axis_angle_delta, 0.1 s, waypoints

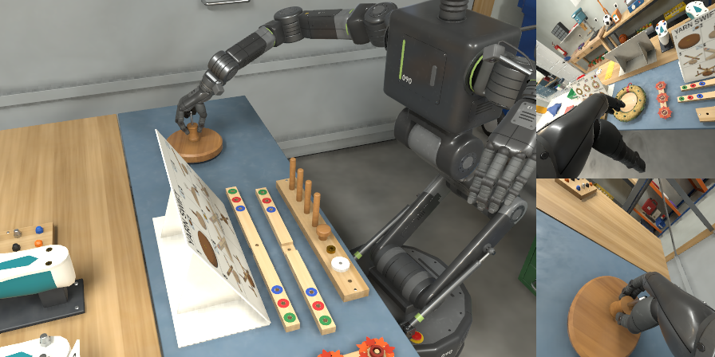R 545 -446 77, 0 0 -100, 93 -38 0, 21, tips 15 29 125, 24 65 125, 6 65 126, -10 43 56, -22 42 51. L 362 463 385, 0 0 -100, -96 -29 0, 96, tips 15 12 123, 21 -106 124, 4 -106 125, -13 -107 122, -28 -104 102. Base. Camera 990 866 852, -39 -72 -58, -88 47 0

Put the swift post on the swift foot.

right position: -0.1 0.1 -0.2; rotation: 0.00 0.00 -1.00 26.5; gripper: 0.5; thumb: 0.2 1.1 -0.3; index: -0.1 -0.6 -0.1; middle: 0.0 -0.9 -0.3; ring: 0.0 0.0 0.0; little: 0.0 0.0 0.0
left position: 0.1 0.1 0.0; rotation: -0.38 -0.75 -0.55 0.2
base: 0.0 0.0 0.0
